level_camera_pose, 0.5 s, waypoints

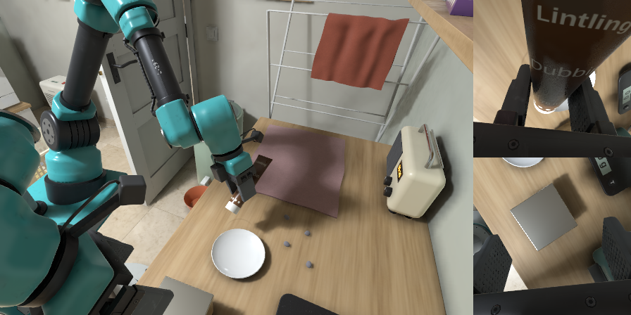R -124 317 149, 47 84 26, 71 -19 -68, 94. L 19 433 419, 32 93 -18, 55 -34 -77, 40. Camera 540, 1 62 78, 100 -1 0
R469579287547584526571481432094 L505608355532593482555466423040

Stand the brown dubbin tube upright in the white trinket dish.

L502607340564576487513473405000
